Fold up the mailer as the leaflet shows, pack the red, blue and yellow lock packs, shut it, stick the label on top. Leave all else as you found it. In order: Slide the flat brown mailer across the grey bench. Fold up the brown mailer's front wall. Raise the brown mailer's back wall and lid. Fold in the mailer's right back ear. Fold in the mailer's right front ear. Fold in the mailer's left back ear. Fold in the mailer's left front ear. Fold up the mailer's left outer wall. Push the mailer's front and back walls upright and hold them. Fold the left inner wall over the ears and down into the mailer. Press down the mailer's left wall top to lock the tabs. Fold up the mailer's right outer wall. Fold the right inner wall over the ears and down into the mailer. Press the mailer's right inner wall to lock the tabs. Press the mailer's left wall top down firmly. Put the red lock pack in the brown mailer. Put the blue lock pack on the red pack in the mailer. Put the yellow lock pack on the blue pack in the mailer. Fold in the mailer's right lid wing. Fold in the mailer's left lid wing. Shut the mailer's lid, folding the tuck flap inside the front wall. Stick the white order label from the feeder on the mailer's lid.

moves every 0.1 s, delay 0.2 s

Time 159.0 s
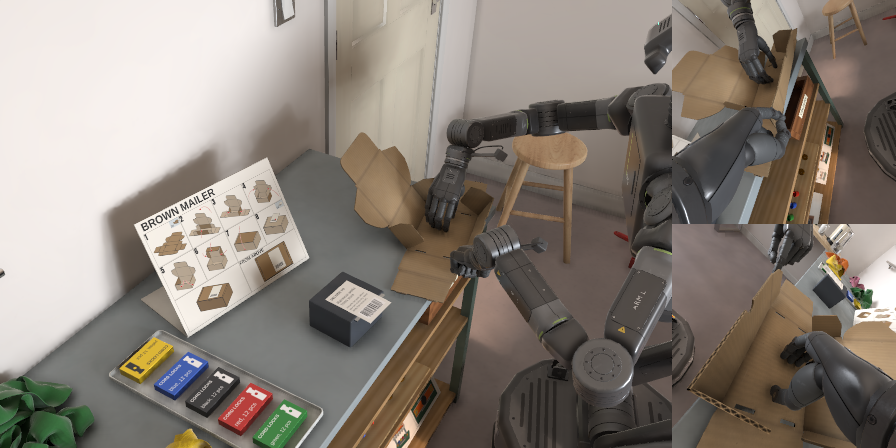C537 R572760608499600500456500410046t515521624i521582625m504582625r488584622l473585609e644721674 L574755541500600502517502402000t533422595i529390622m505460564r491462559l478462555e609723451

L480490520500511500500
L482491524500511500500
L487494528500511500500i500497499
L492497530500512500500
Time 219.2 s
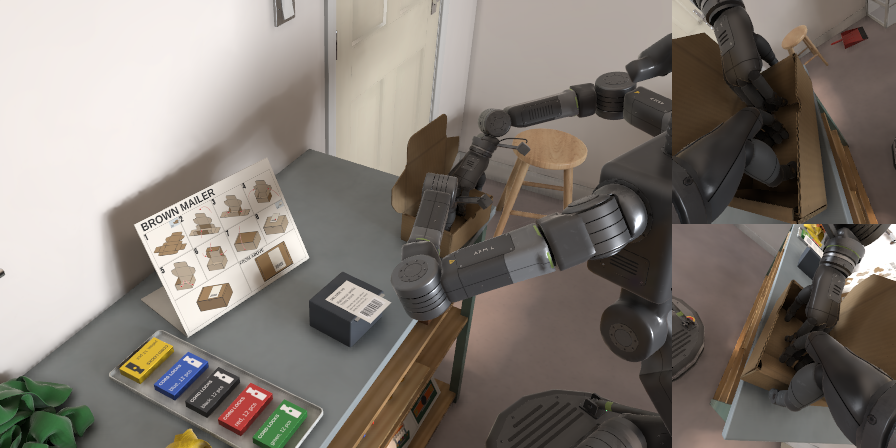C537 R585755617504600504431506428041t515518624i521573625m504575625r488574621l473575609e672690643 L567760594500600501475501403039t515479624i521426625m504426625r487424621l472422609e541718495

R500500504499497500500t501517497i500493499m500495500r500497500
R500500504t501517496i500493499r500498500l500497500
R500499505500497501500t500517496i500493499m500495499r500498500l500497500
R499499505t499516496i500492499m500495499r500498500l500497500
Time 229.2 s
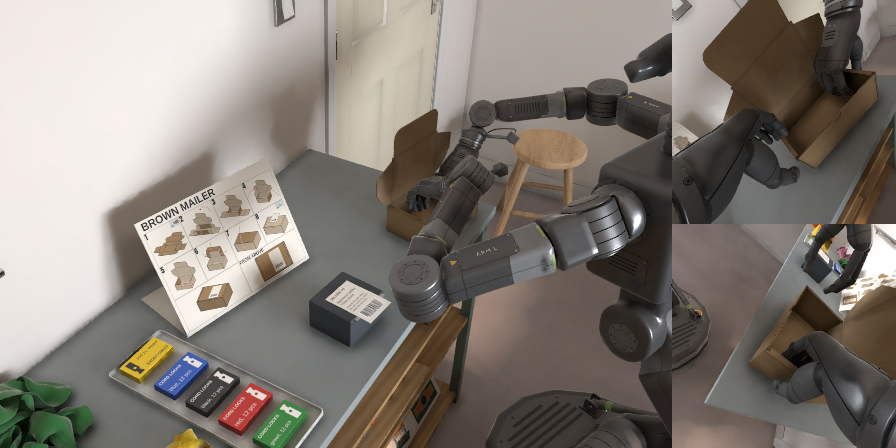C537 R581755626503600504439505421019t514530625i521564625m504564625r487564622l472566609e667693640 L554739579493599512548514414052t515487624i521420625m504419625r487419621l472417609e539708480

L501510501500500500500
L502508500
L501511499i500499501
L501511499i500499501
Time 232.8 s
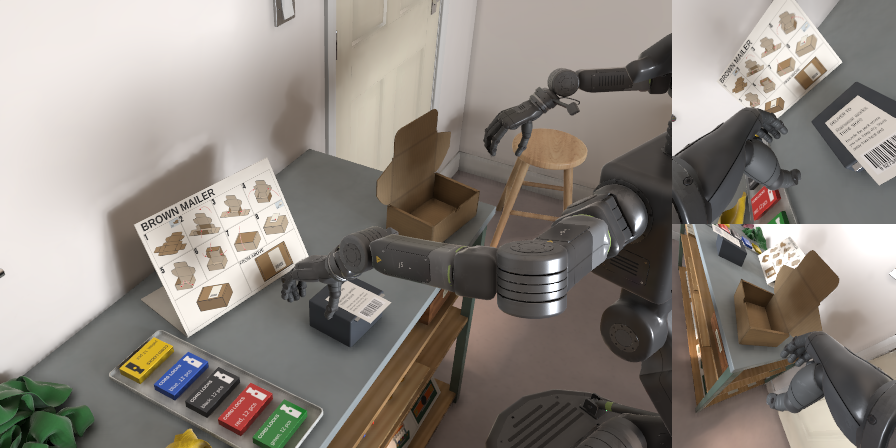C537 R611731646483599496404483476060t515509625i522585625m503584625r487585622l472587609e718680648 L484730491486599494576507436060t515491624i521416626m504415625r487415621l473413609e569661434

L464496454498495501500
L464498454497494502500
L464501455497493502500
L466507457497493502500
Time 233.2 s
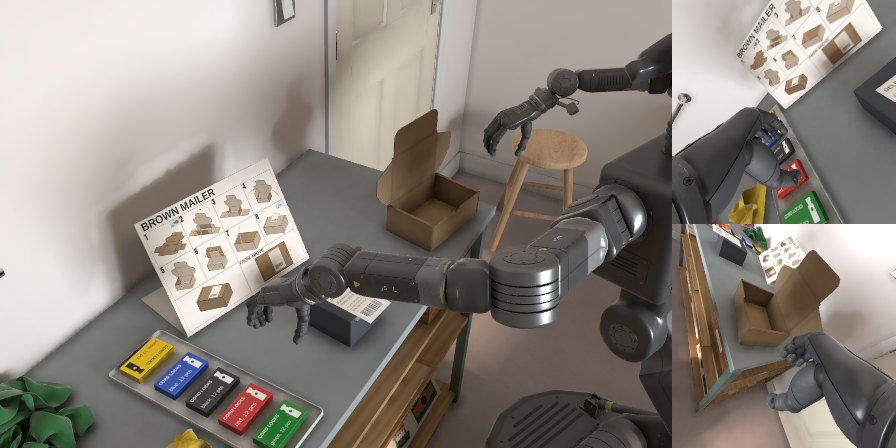C537 R611731646483599496404483476060t515509625i522585625m503584625r487585622l472587609e718680648 L470729473486599490581506441060t515491624i521416626m504415625r487415621l473413609e566666435

L474523467497493501500
L484536479497494501500
L493529491498496501500
L499512497
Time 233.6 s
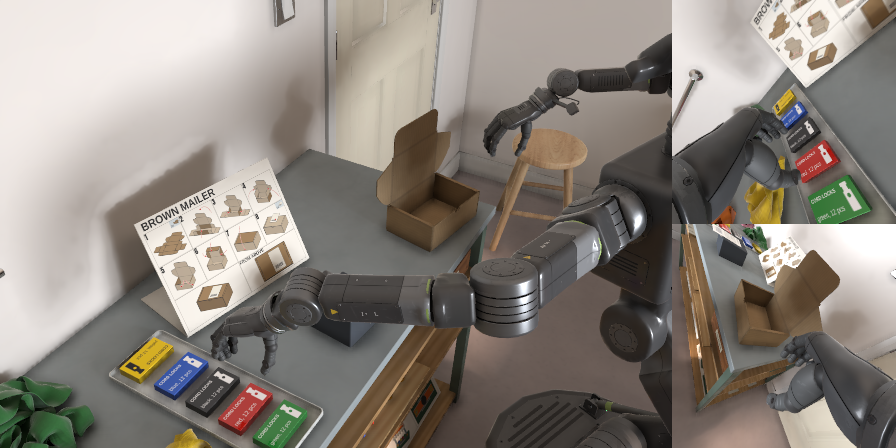C537 R611731646483599496404483476060t515509625i522585625m503584625r487585622l472587609e718680648 L459737460486598486585505448060t515491624i521416626m504415625r487415621l473413609e560673439

L501500500
hold
hold
hold
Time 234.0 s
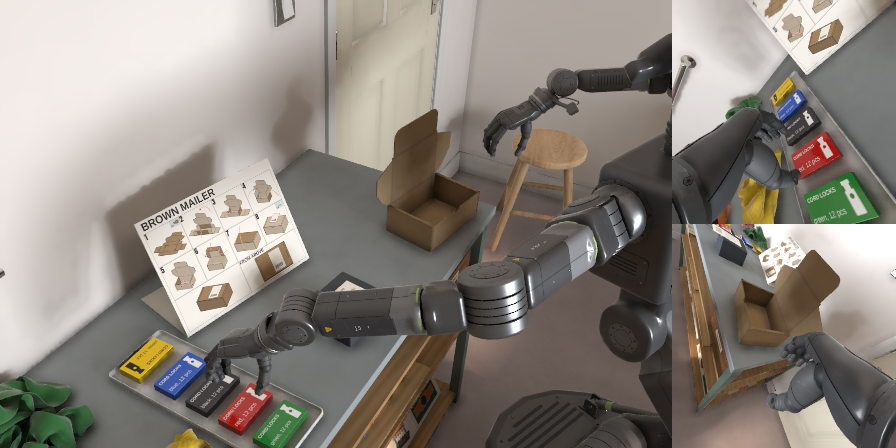C537 R611731646483599496404483476060t515509625i522585625m503584625r487585622l472587609e718680648 L458741459486598485586505450060t515491624i521416626m504415625r487415621l473413609e559674439

hold
R501500501 L501498502
R501500502
hold
hold
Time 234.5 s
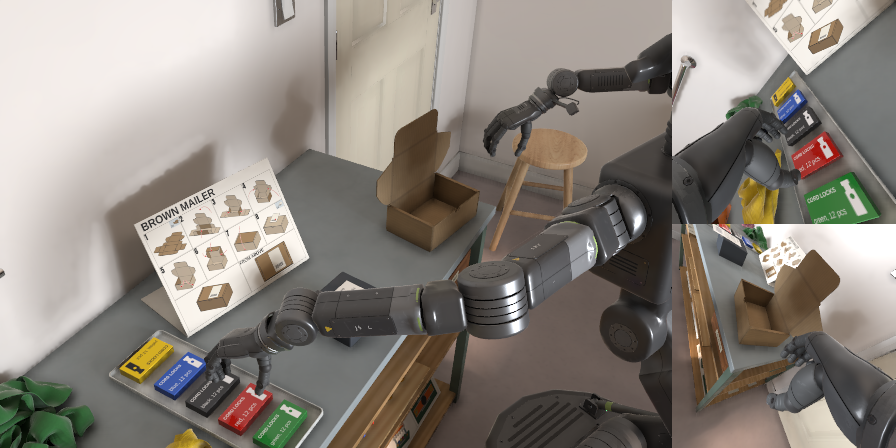C537 R611731646483599496404483476060t515509625i522585625m503584625r487585622l472587609e718680648 L458741459485598485586505450060t515491624i521416626m504415625r487415621l473413609e559674439

hold
L501514500
L501530501
L501541501
L501538501
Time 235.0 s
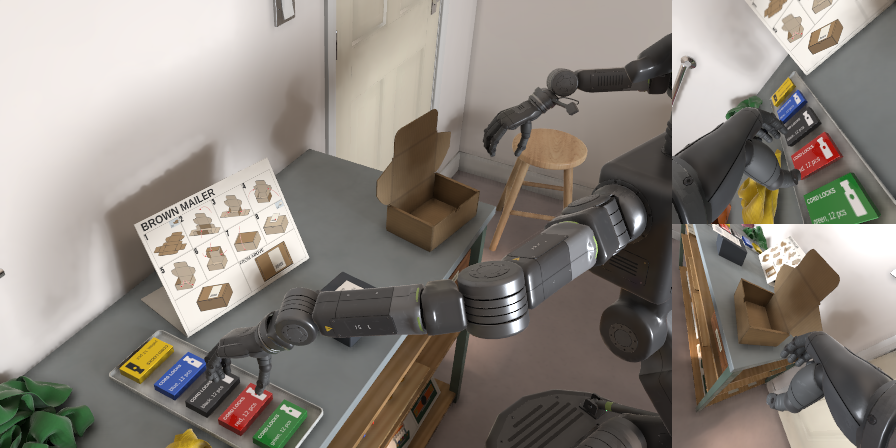C537 R611731646483599496404483476060t515509625i522585625m503584625r487585622l472587609e718680648 L459744459485598485586505450060t515491624i521416626m504415625r487415621l473413609e558675440

L501529500
L502518500
L501507500
hold
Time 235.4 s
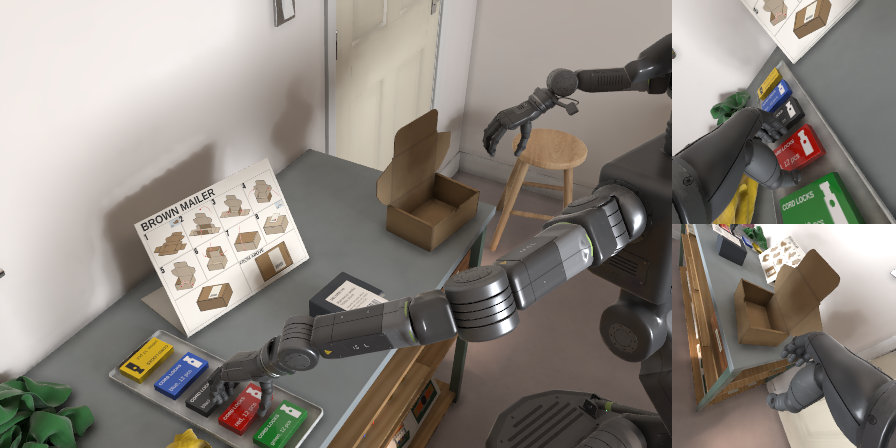C537 R611731646484599496404483476060t515509625i522585625m503584625r487585622l472587609e718680648 L458758459486598485586505450060t515491624i521416626m504415625r487415621l473413609e555679443

hold
hold
Lt501496501i500502500m500503500r500503500l500503500
Lt501494500i500504500m500505500r500505500l500506500
Lm500505500r500505500
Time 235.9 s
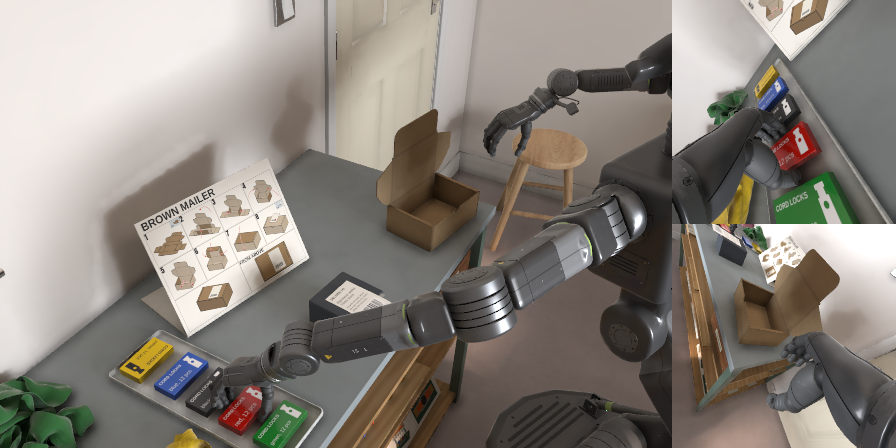C537 R611731646483599496404483476060t515509625i522585625m503584625r487585622l472587609e718680648 L458759459486598485586505450060t514491624i521416626m504416625r487416621l473414609e555679443

L501500500500501501500i500505500m500505500r500505500l500505500
Lt501495500i500505500m500505500r500505500l500505500
Li500505500m500505500r500505500l500505500
Lt500500501i500506500m500499500r500505500l500505500
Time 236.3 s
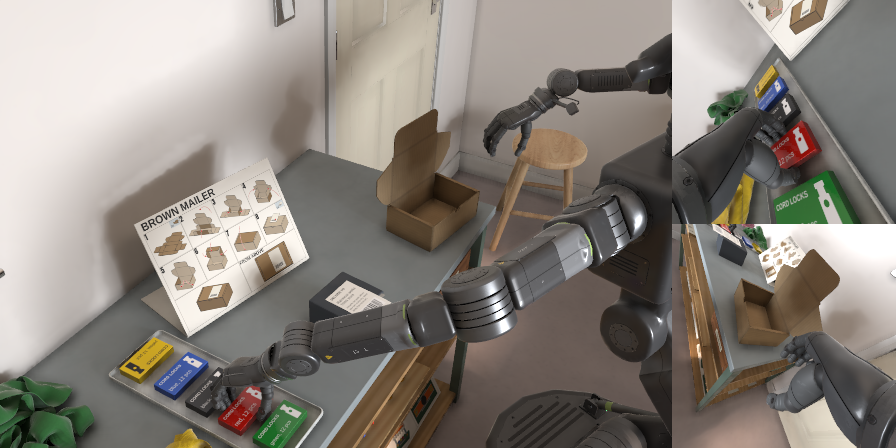C537 R611731646483599496404483476060t515509625i522585625m503584625r487585622l472587609e718680648 L459759459485598485586505449051t515488624i521422626m504422625r487423621l473421609e555679443

L501500501500500500500t500495500i500503500m500501500r500504500
L501500501t501486499i499505499m500503499
Lt502477496i499509498m500506499
Lt502476496i499510498
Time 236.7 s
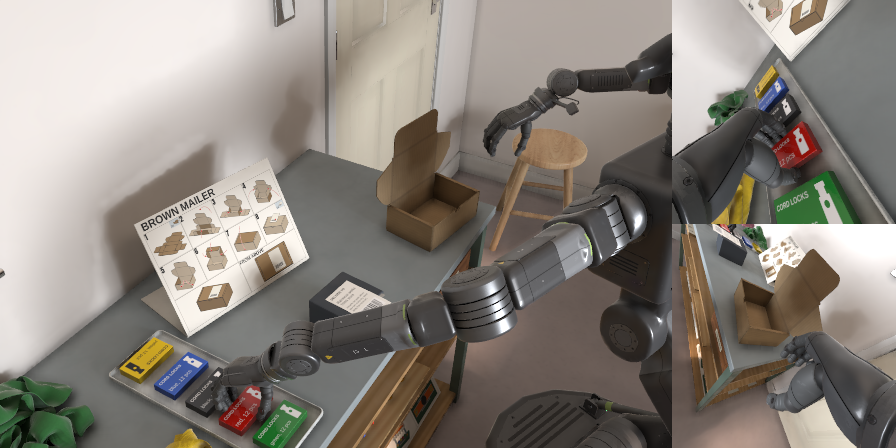C537 R611731646483599496404483476060t515509625i522585625m503584625r487585622l472587609e718680648 L459759459485598484586505449049t515487625i521424626m504423625r487426622l473426609e555679443

Lt502476496i500513498m500507499l500502500
Lr500503499
hold
Lm500507498
hold
L501495501
L501486501
L501475501
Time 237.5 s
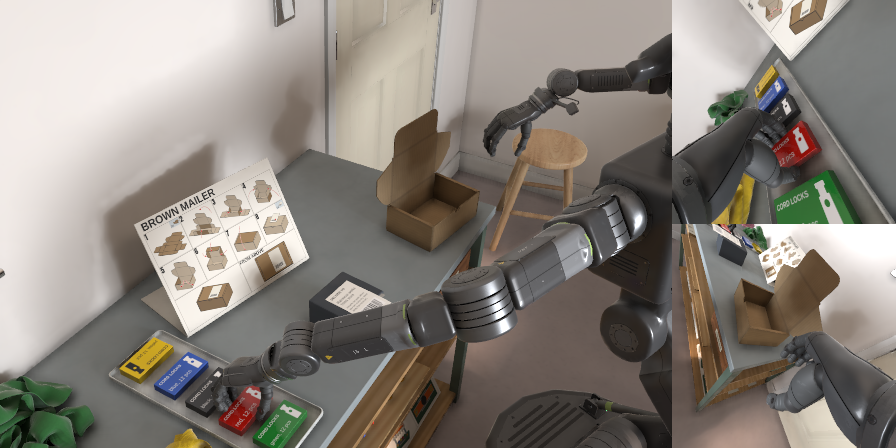C537 R611731646483599496404483476060t515509625i522585625m503584625r487585622l472587609e718680648 L459759459485598484586505449046t515486624i521424626m504424625r487427621l473428609e555679443

L501468501
L502459500500502500500t500477495r501501501
L501449500500505500500
L506446507500510500500
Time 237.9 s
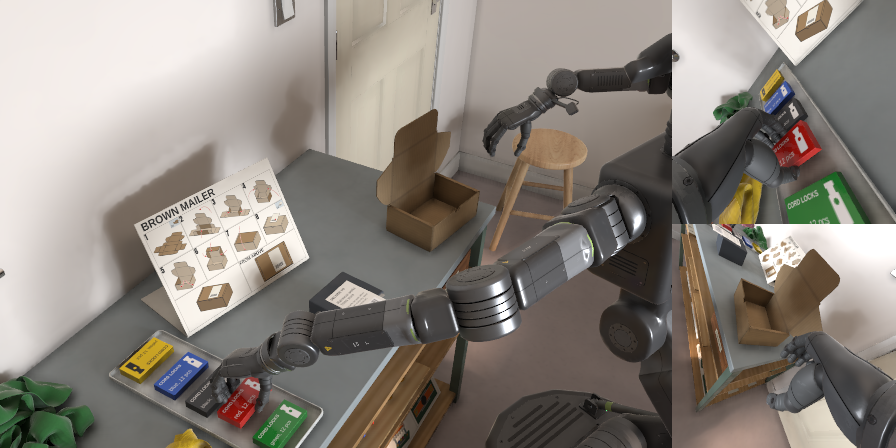C537 R611731646483599496404483476060t515509625i522585625m503584625r487585622l472587609e718680648 L459748459485598485586505449046t515485624i521424626m504424625r487428621l473428609e558676441

L515454520500515500500
L524468533500518500500r500503499
L530480542501518500500
L534491548501517500500
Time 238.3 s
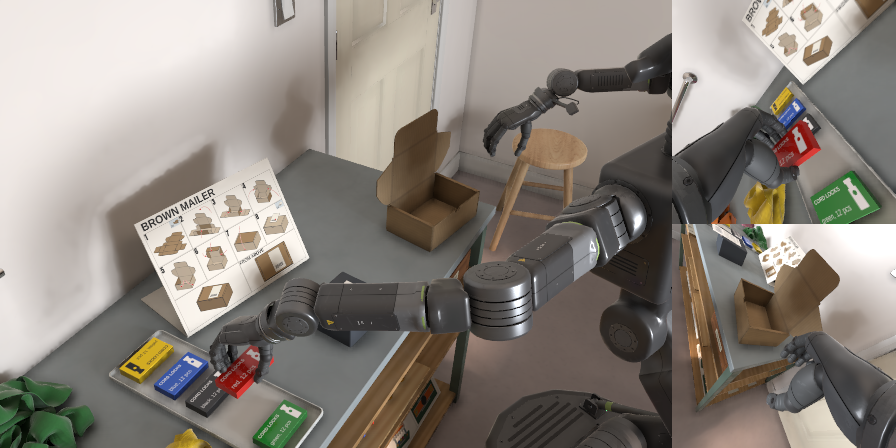C537 R611731646484599496404483476060t515509625i522585625m503584625r487585622l472587609e718680648 L463731465482598487575505434046t515485624i521424626m504424626r488428622l473428609e563672437

L535497549500516500500
L535500550500515500500
L535501550500515499500
L535500550501515499500
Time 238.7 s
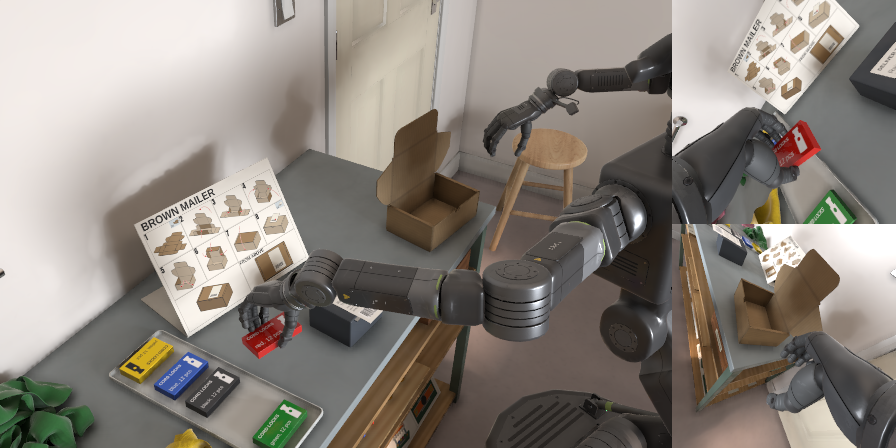C537 R611731646484599496404483476060t515509625i522585625m503584625r487585622l472587609e718680648 L476729484480597491559505420046t515485624i521424626m504424626r487428621l473428609e566669434

L535500550501516499500
L535500549500515500500r500502500
L535500549500515500500
L535500549500515500500
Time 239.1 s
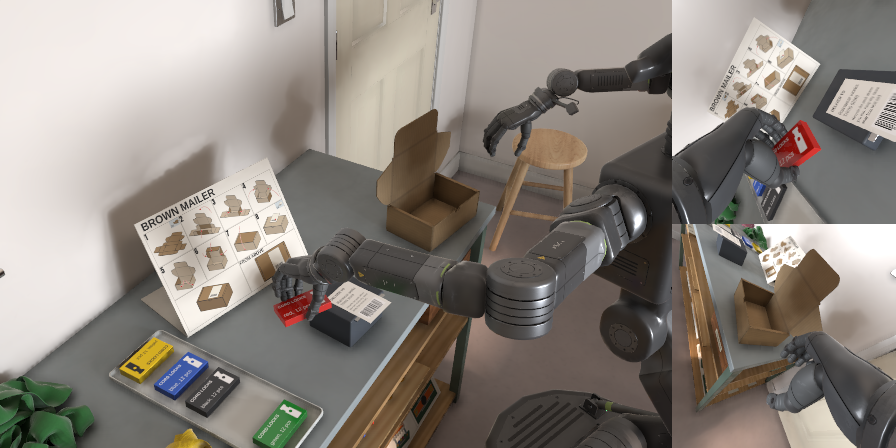C537 R611731646484599496404483476060t515509625i522585625m503584625r487585622l472587609e718680648 L489729504479598496541505409046t515485624i521424626m504424626r487428621l473428609e566668434

L535500550501516499500
L535501549501516499500
L535500549500515500500
L535500549500515500500
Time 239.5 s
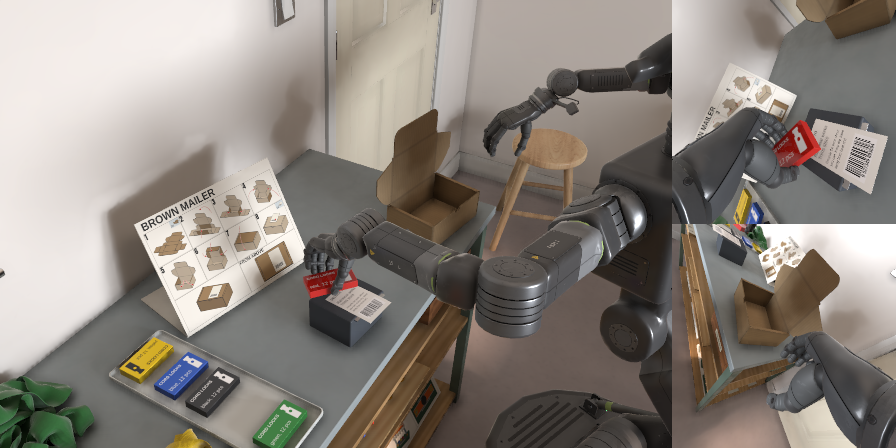C537 R611731646484599496404483476060t515509625i522585625m503584625r487585622l472587609e718680648 L502730523479598500522505403046t515485624i521424626m504424626r487428622l473428609e562671438

L535500549500515500500
L535500549501515500500
L534500549501515500500
L535500549500516500500
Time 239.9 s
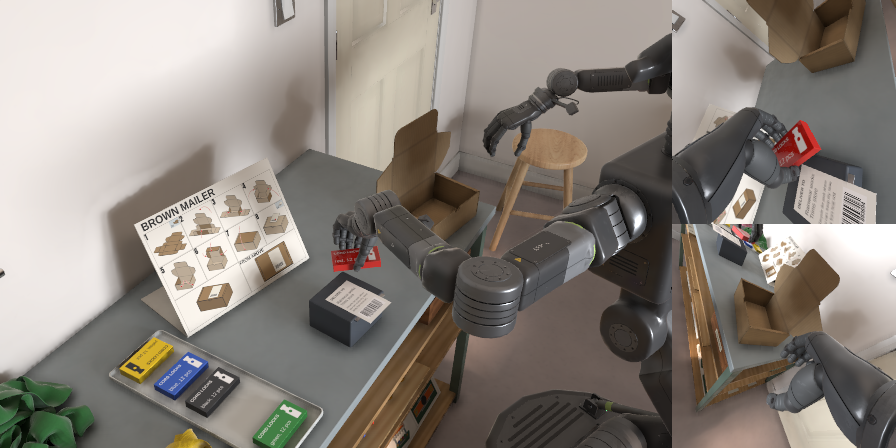C537 R611731646484599496404483476060t515509625i522585625m503584625r487585622l472587609e718680648 L516730542479598505502505400046t515485624i521424626m504424626r487428622l473428609e554678444

L535499549500516500500
L535499549500515500500
L535500549501515500500e479527542
L534500549501515500500e481524546
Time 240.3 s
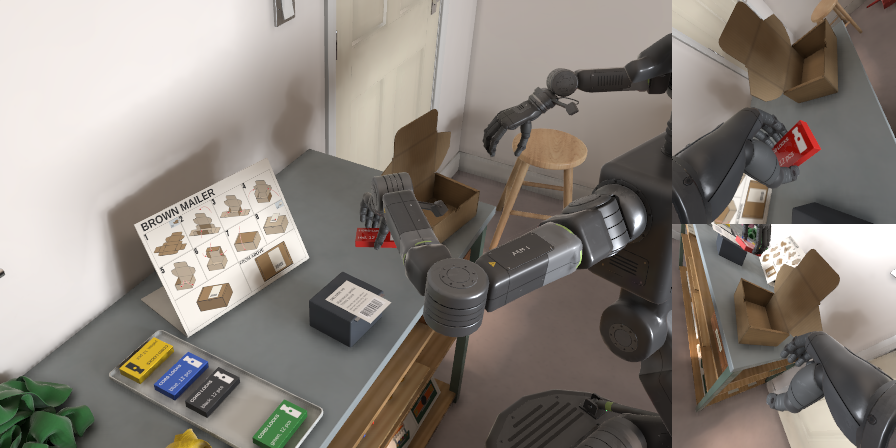C537 R611731646484599496404483476060t515509625i522585625m503584625r487585622l472587609e718680648 L529731561481598509481505402046t515485624i521424626m504424626r487428622l473428609e544689458

L535500549500516500500e483523551
L535500548500515500500e486521554
L535500548500515500500
L534499548501515500500
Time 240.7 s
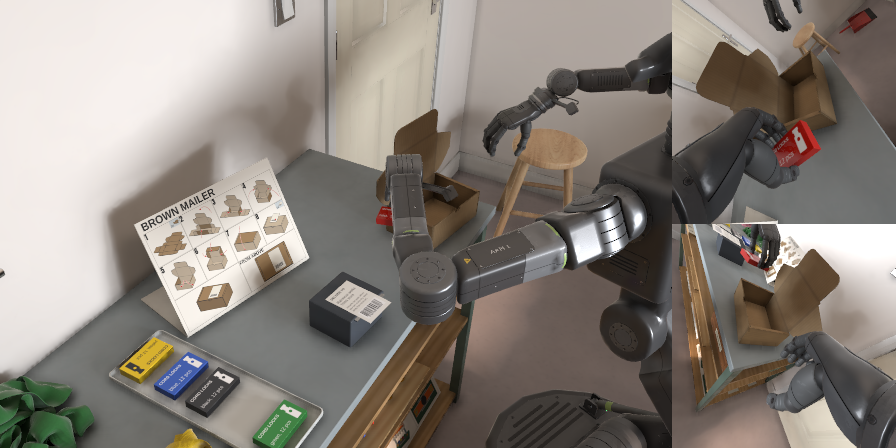C537 R611732646484599496404483476060t515509625i522585625m503584625r487585622l472587609e718680648 L542732580483598512461505408046t515485624i521424626m504424626r487428622l473428609e537698477

L535499548501516500500
L535500548501515500500
L534500548500515500500
L528500538500512500500
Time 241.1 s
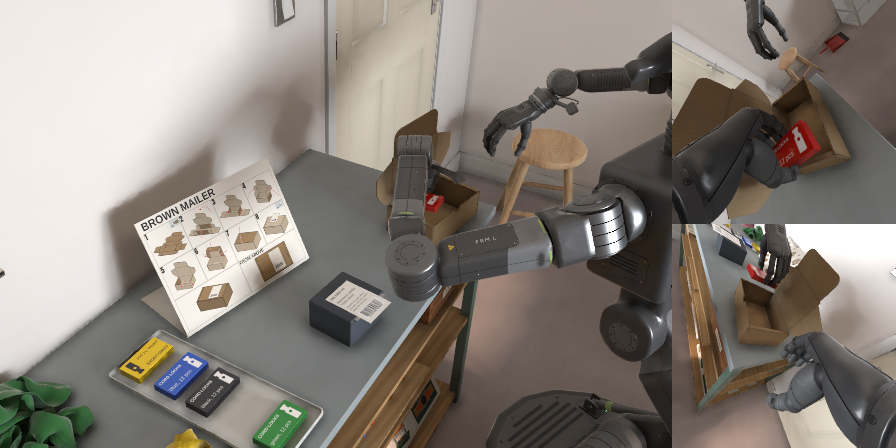C537 R611731646484599496404483476060t515509625i522585625m503584625r487585622l472587609e718680648 L554732597486598516445505417046t515485624i521424626m504424626r487428622l473428609e536704499

L516499520
hold
hold
L499499498501500500500
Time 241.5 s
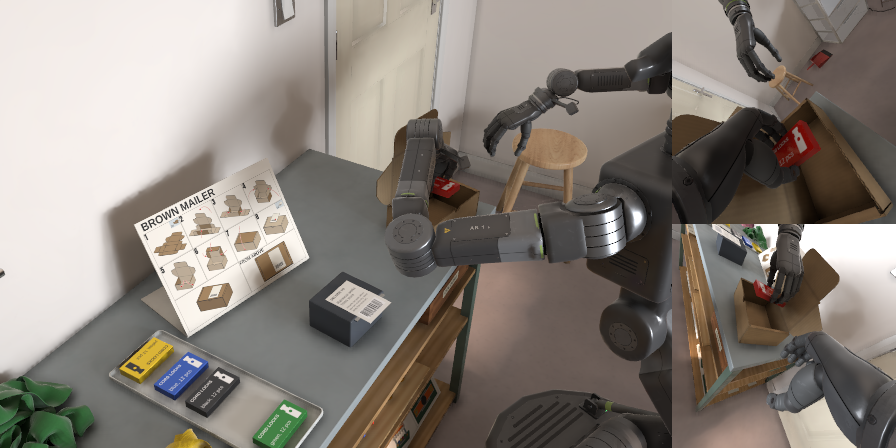C537 R611732647483599496404483476060t515509625i522585625m503584625r487585622l472587609e718680648 L563732610488598517435505425046t515485624i521424626m504424626r487428622l473428609e538706512

R500499499
L500499500
hold
hold
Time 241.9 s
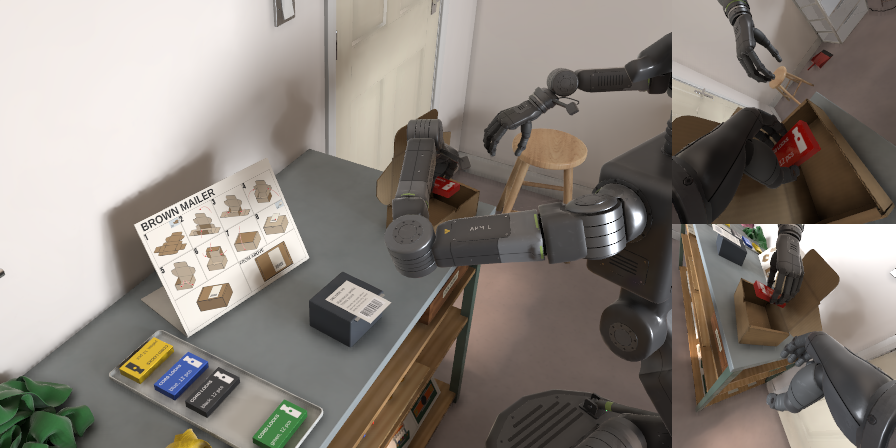C537 R611731646483599496404483476060t515509625i522585625m503584625r487585622l472587609e718680648 L562732610488598518434506425046t515485624i521424626m504424626r487428622l473428609e538706511

hold
L500498498
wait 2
L501499499
hold
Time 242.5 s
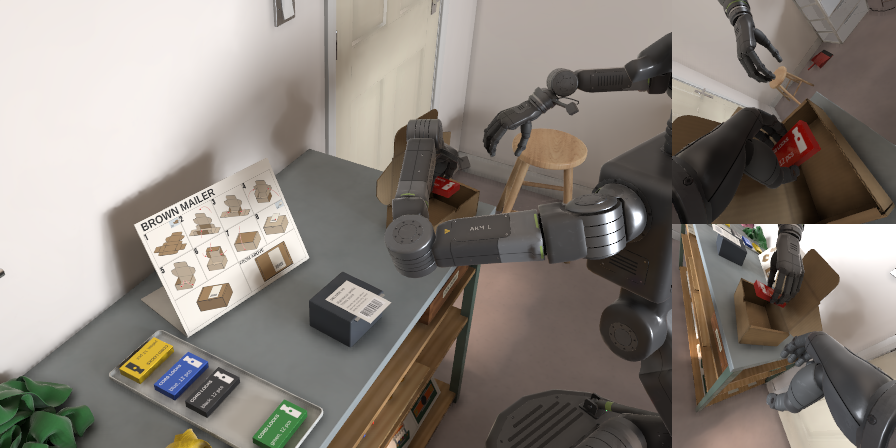C537 R611731646483599496404483476060t515509625i522585625m503584625r487585622l472587609e718680648 L562732610488598518435506425046t515485624i521424626m504424626r487428622l473428609e537706511

L501502499
L500518499
L499535498e502512494
L499541498
L499535499
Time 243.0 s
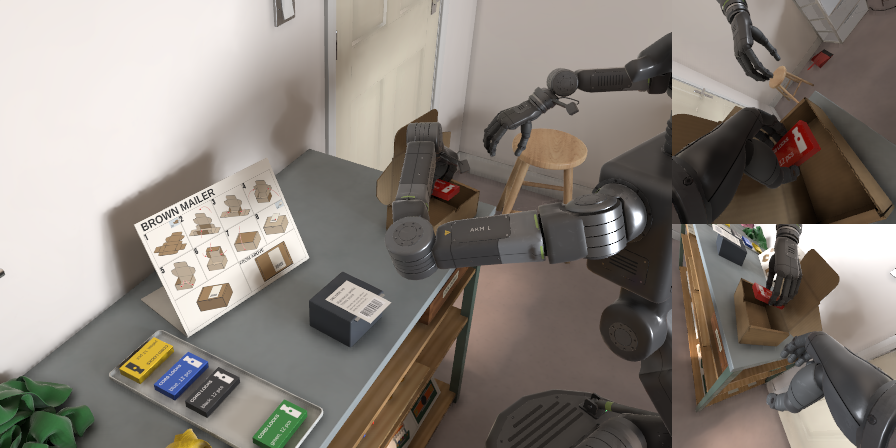C537 R611732646483599496404483476060t515509625i522585625m503584625r487585622l472587609e718680648 L562741609488598517434505425046t515485624i521424626m504424626r487428622l473428609e538708510

L500530499
L501529499
L501528499
L500527499t499477496m501508498
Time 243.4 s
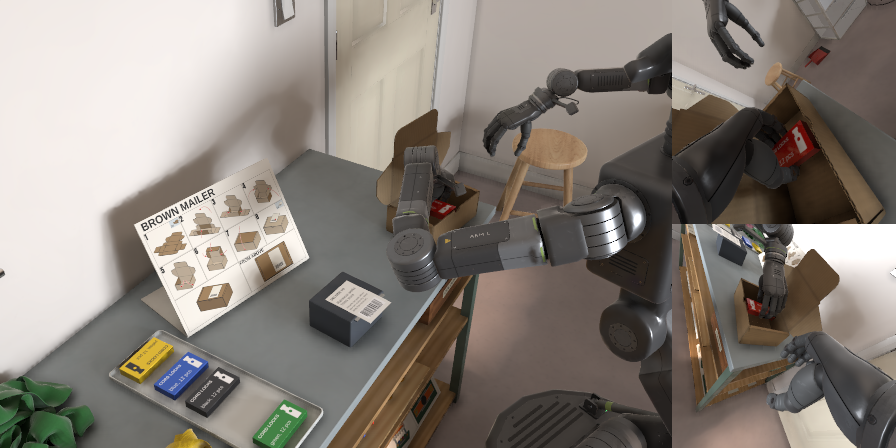C537 R611731646483599496404483476060t515509625i522585625m503584625r487585622l472587609e718680648 L562753609488598518435506425046t515485624i521424626m504424626r487428622l473428609e539714508

L500518499
L501507499
hold
hold
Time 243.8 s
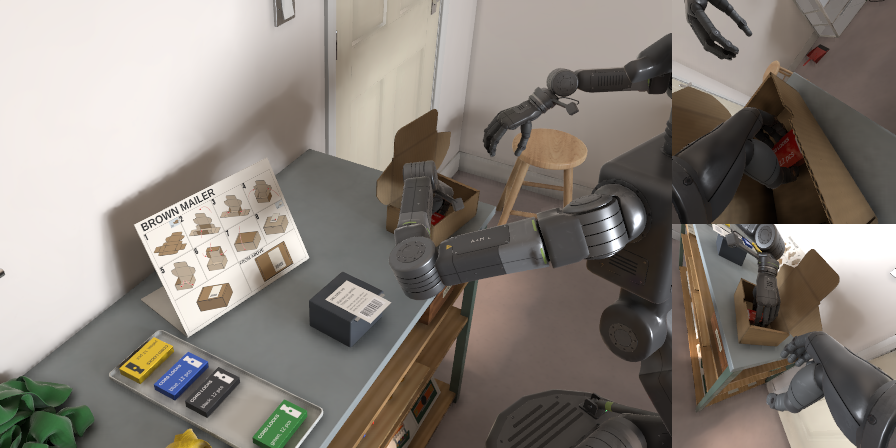C537 R611731646483599496404483476060t515509625i522585625m503584625r487585622l472587609e718680648 L562759609488598518435506425046t514486624i521425626m504424626r487428621l473428609e541717508

hold
Lt500488499i500506499m500504499r500501500
Lt500499500i500499500m500499500r500500501
L500500499t500501500r500499500l500499500
Lt500501500i500498500m500498500r500498500l500498500
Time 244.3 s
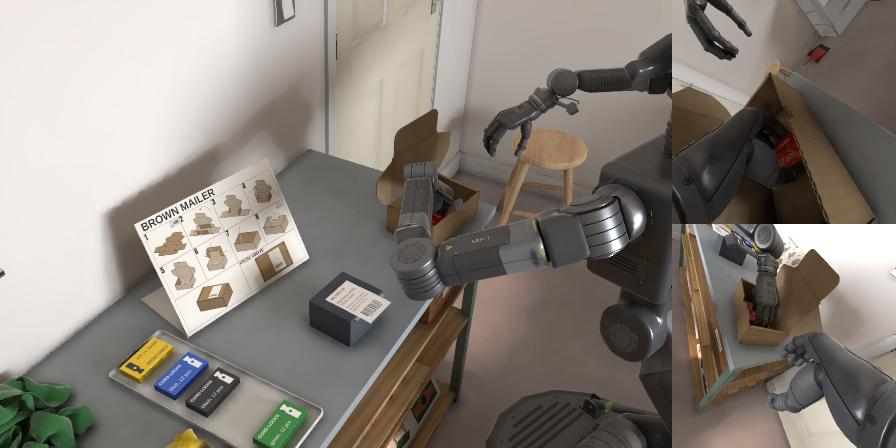C537 R611731646483599496404483476060t515509625i522585625m503584625r487585622l472587609e718680648 L562759609488597519435506425050t514488625i521423626m504423626r487428621l473428609e541717507

Lt500501500i500498500m500498500r500497500l500497500
Lt500502500i500497500m500497500r500496501l500496500
Lt500506500i500492500m500493500r500487501l500490500
Lt500507500i500494500m500495500r500487500l500489500
Lt501506500r500492500
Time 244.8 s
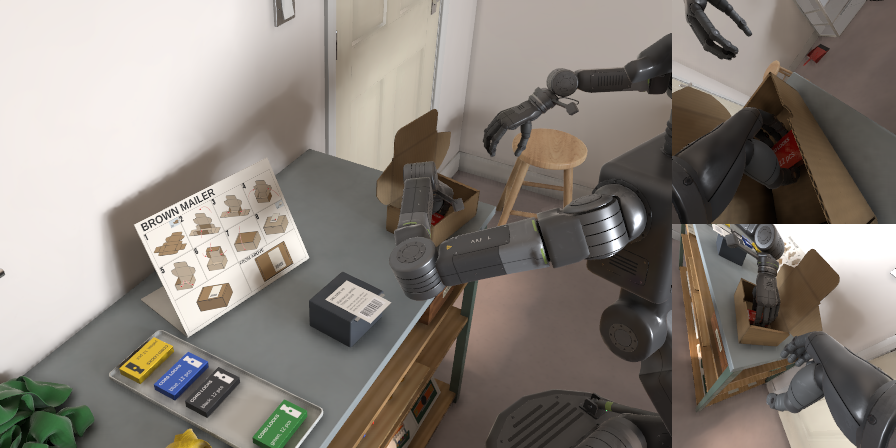C537 R611731646483599496404483476060t515509625i522585625m503584625r487585622l472587609e718680648 L562759609488598518435506425055t514489624i521419626m504419626r487422622l472422609e541717508

Lr500499500l500496500
hold
hold
L501497499
L500495499t502501500
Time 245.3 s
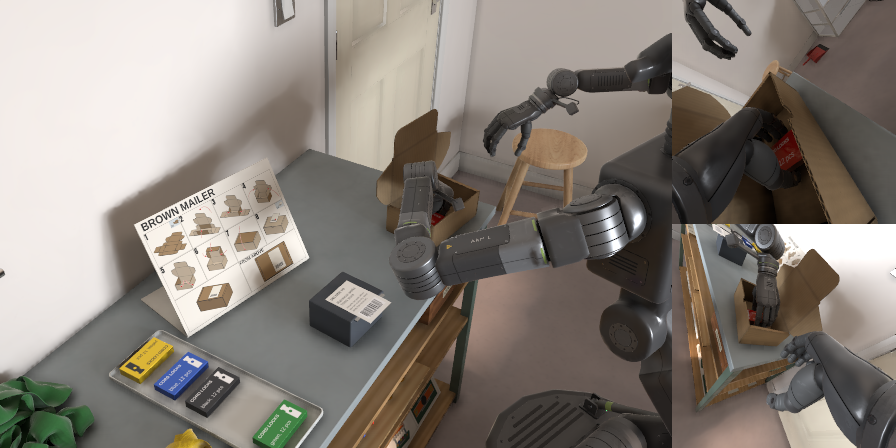C537 R611731646483599496404483476060t515509625i522585625m503584625r487585622l472587609e718680648 L562759609488598517434505425062t514493624i521415626m504416626r487415622l472413609e541717508

L500481499t501500500
L500461499t500497500
L503445498
L505440495e492473504
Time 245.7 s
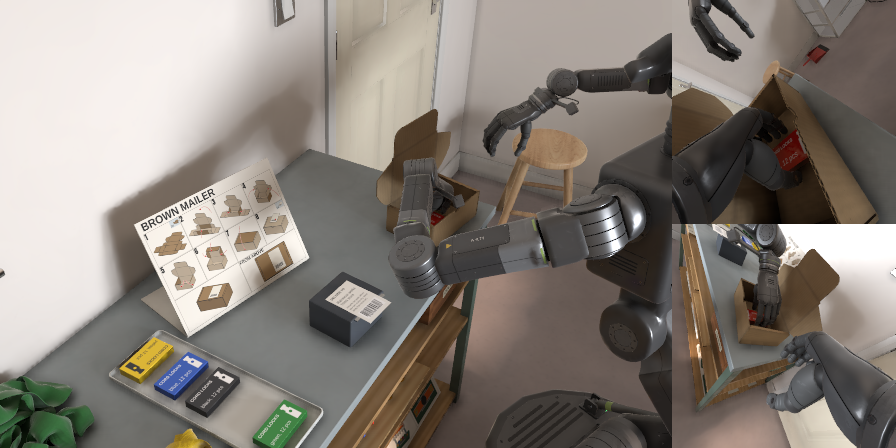C537 R611731646483599496404483476060t515509625i522585625m503584625r487585622l472587609e718680648 L562753609488598518434506425063t516493624i521415626m504416626r487415622l472413609e540714508

L513449484
L523465470
L532483458
L536493453
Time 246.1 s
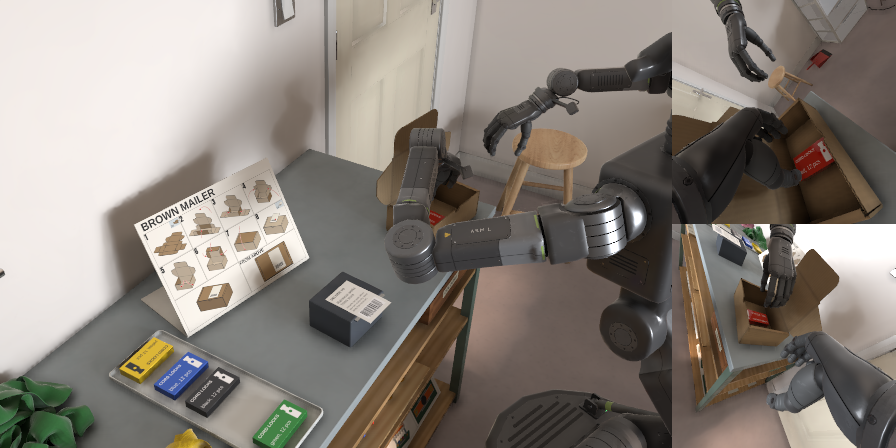C537 R611731646483599496404483476060t515509625i522585625m503584625r487585622l472587609e718680648 L566733604488598518435506425061t515491624i521415626m504416626r487415622l472413609e537706506

L530498462
L518500478499501500500
hold
hold
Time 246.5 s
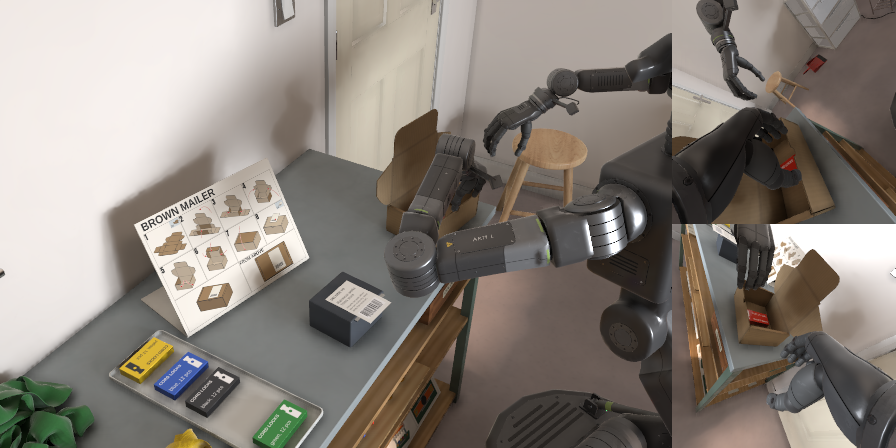C537 R611731646483599496404483476060t515509625i522585625m503584625r487585622l472587609e718680648 L578732589487598518434505425061t515491624i521415626m504416626r487415622l472413609e536705496

hold
B500501500
B498507498
B495519495
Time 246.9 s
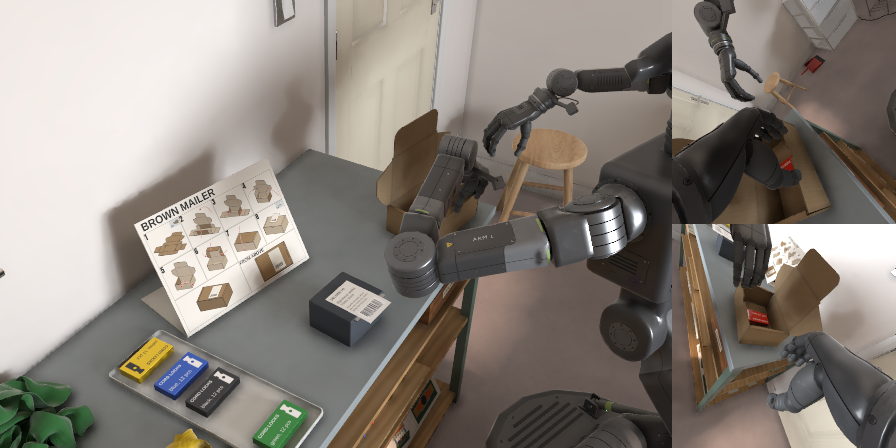C537 R611731646483599496404483476060t515509625i522585625m503584625r487585622l472587609e718680648 L577732590488598517434505425061t515491624i521415626m504416626r487415622l472413609e536705496

B492533492
B490546490
B488555487
B487560486
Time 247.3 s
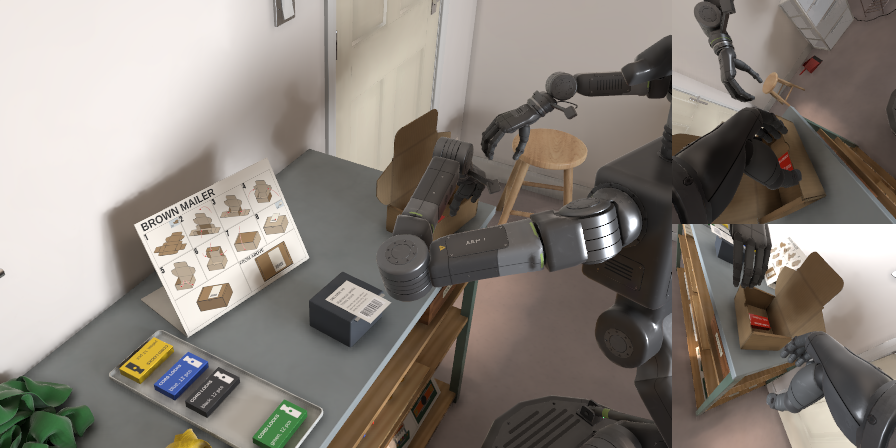C537 R606731638483598496404483478060t515509625i522585625m503584625r487585622l472587609e712680637 L571732582488598517432505426061t515491625i521415626m504416626r487415622l472413609e528705488

B487560486
B487558486
B488550487
B490541490
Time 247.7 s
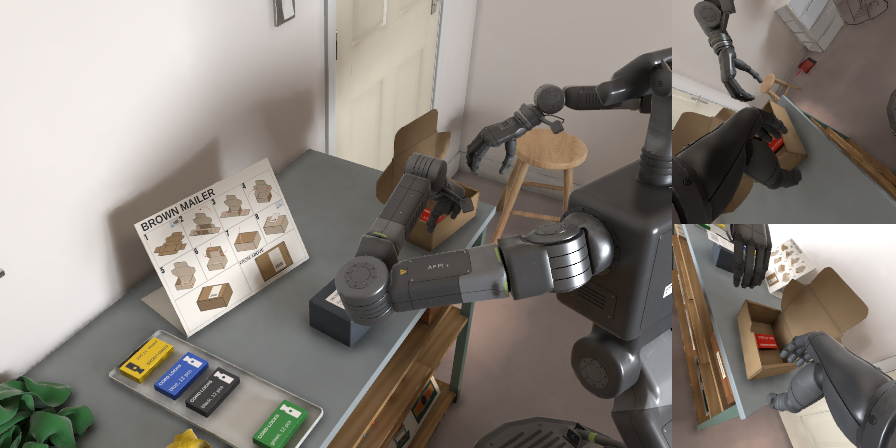C537 R592731618483599497403483483060t515509625i522585625m503584625r487585622l472587609e701680615 L555732564489598518429505430061t515491625i521415626m504416626r487415622l472413609e510705475

B493529493
B497514497
hold
hold
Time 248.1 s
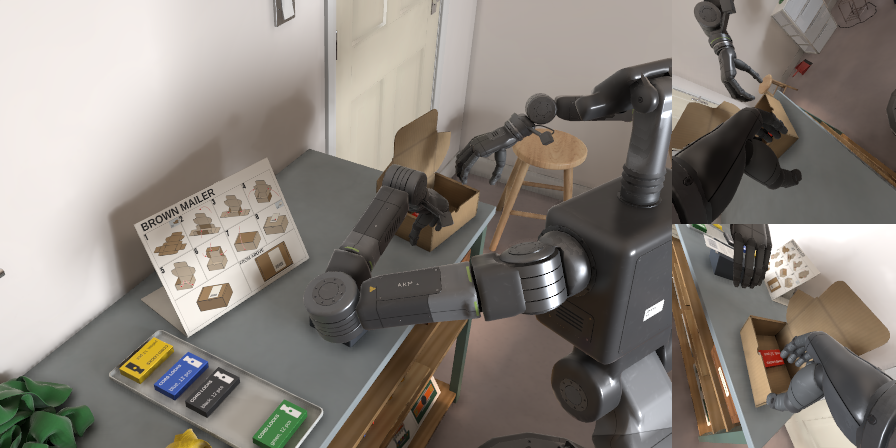C537 R587731611483599497403483484060t515509625i522585625m503584625r487585622l472587609e695680604 L549732557490598518428505431061t515491625i521415626m504416626r487415622l472413609e501705468

hold
hold
hold
hold
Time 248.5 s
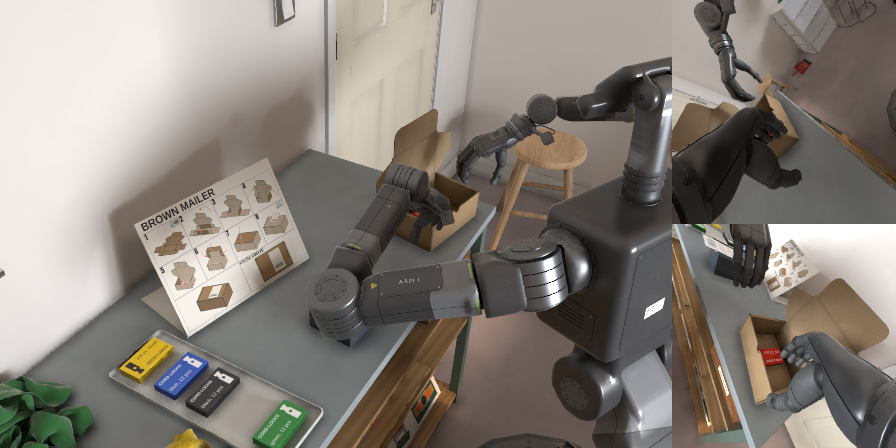C537 R588731612483599497403483484060t515509625i522585625m503584625r487585622l472587609e695680604 L550732558489598518428505431061t515491625i521415626m504416626r487415622l472413609e501705468

hold
hold
L480500496500493500500
L458501491500486500500
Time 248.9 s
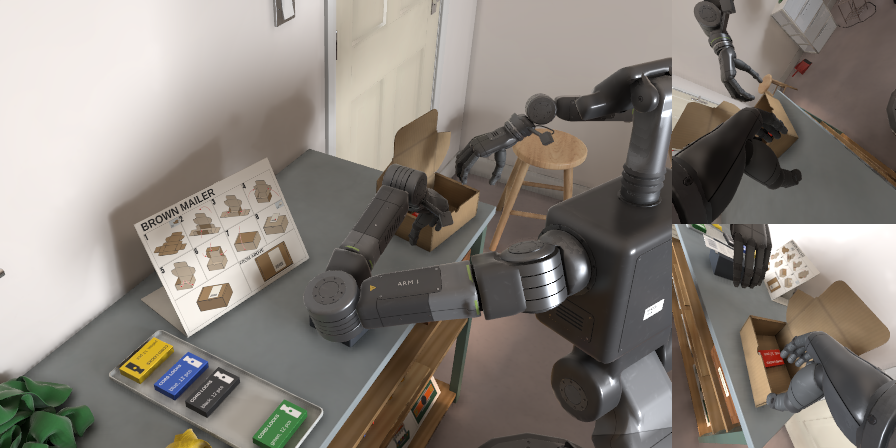C537 R588731612483599497403483484060t515509625i522585625m503584625r487585622l472587609e694680604 L550732558489598518428505431061t515491625i521415626m504416626r487415622l472413609e501705468

L443502488500481500500
L443503488500480500500
L443502490500480500500
L445502490500481501500
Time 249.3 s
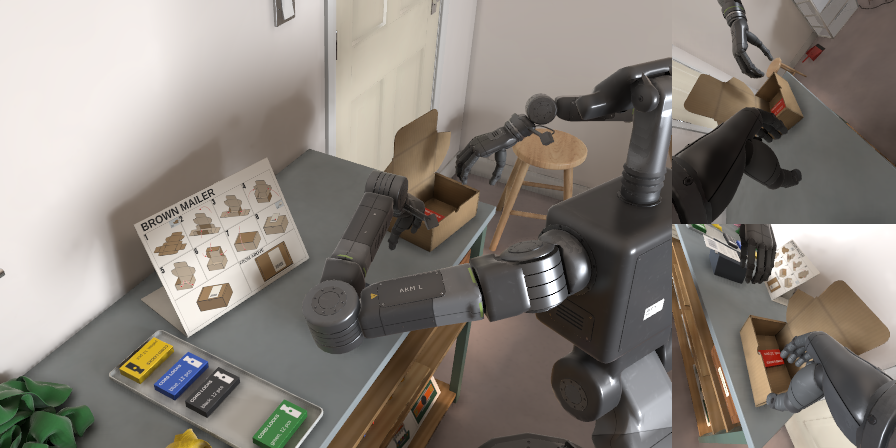C537 R588731611483599497403483484060t515509625i522585625m503584625r487585622l472587609e695680604 L528733554485598515448505415061t515491625i521415626m504416626r487415622l472413609e500702456

L444502490500481501500
L445502489500481501500
L444502489500481500500
L445502489500481500500
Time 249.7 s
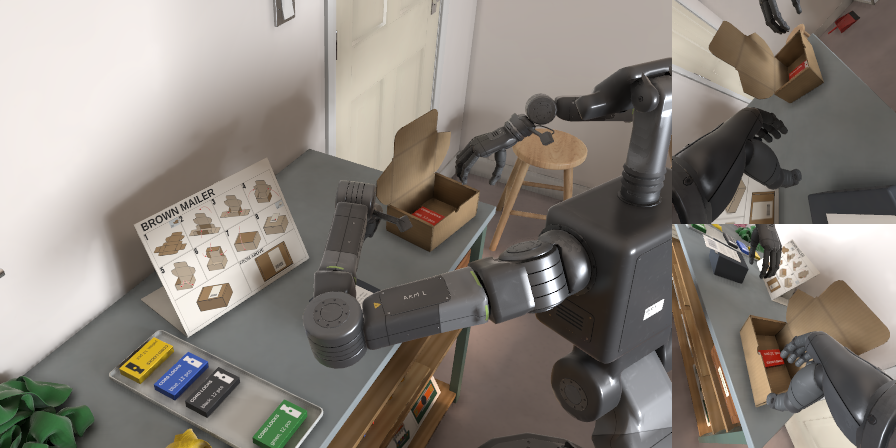C537 R588731612483599497403483484060t515509625i522585625m503584625r487585622l472587609e694680604 L509734551482598511468505405061t515491625i521415626m504416626r487415622l472413609e501699447

L445502488500481501500
L445502486500480501500
L448502481500480501500e502491488
L450502477500480501500
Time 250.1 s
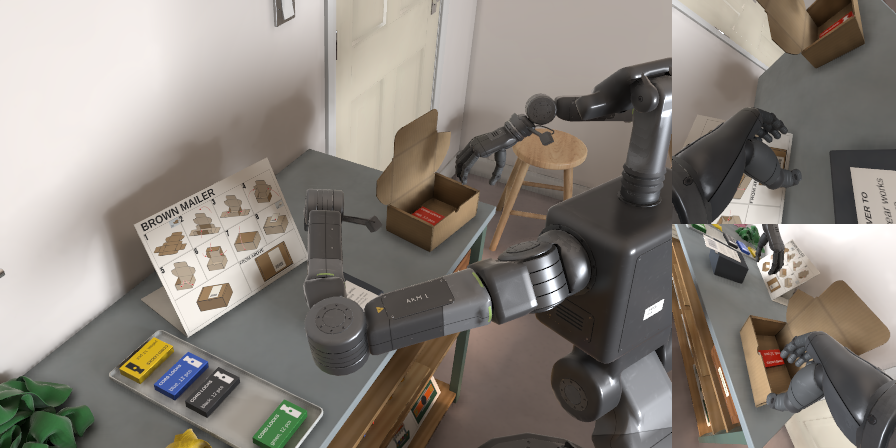C537 R587731612483599497403483484060t515509625i522585625m503584625r487585622l472587609e694680604 L487736546480598506493505400061t515491625i521415626m504416626r487415622l472413609e502697442

L452501471500479501500
L456502467500480500500
L459502462500480500500
L462502459500480501500
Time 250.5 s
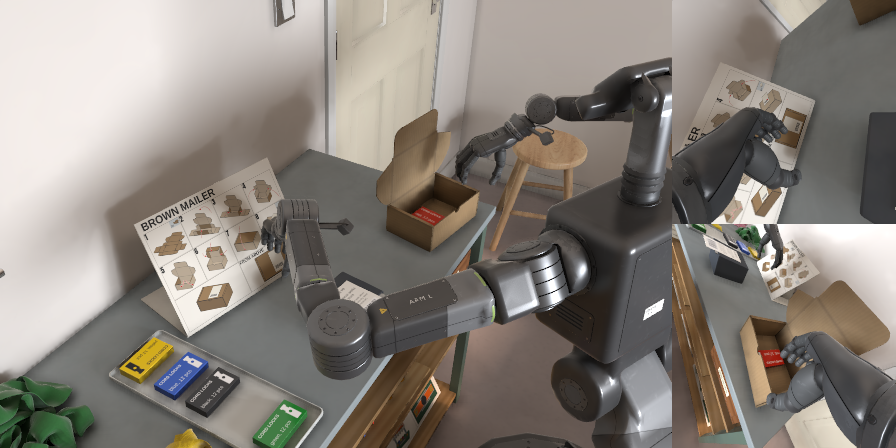C537 R587731612483599497403483484060t515509625i522585625m503584625r487585622l472587609e694680604 L466737533479598500524505403061t515491625i521415626m504416626r487415622l472413609e503694436

L465502455500480501500
L466501453500481501500
L468502453500481500500
L468502453500481500500
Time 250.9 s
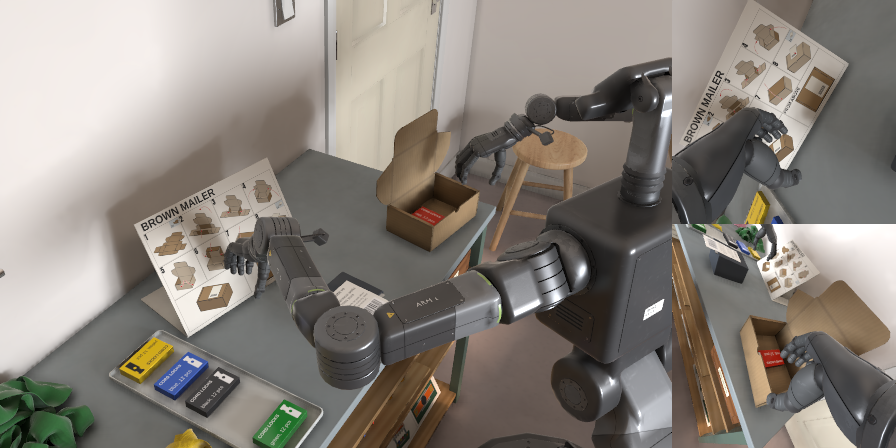C537 R587731611483599497403483484060t515509625i522585625m503584625r487585622l472587609e694680604 L453738518479598495545505411061t515491625i521415626m504416626r487415622l472413609e506689428

L468502453500481500500
L468501454500481501500
L467501453500480501500
L467501453500480501500
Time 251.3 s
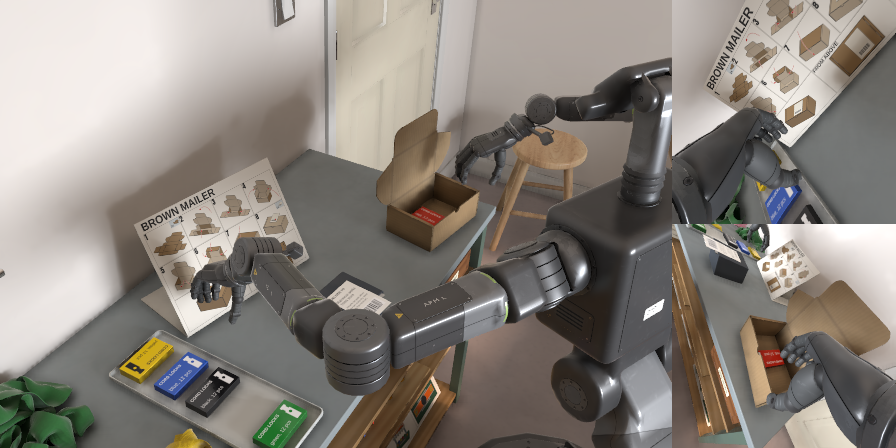C537 R587731611483599497403483484060t515509625i522585625m503584625r487585622l472587609e694680604 L439740498482598490569505428061t515491625i521415626m504416626r487415622l472413609e509684422

L467502453499481500500
L469501456499482500500
L481500472500488500500
L492499488500495501500
